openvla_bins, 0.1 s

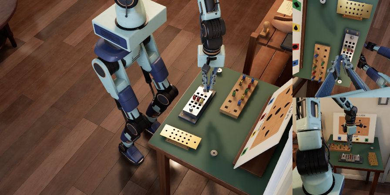R 248 -54 1383, 8 64 77, -99 -1 11, 9. Base. Camera 1163, -6 -64 -76

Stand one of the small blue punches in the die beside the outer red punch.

114 132 132 130 148 151 0 128 128 128
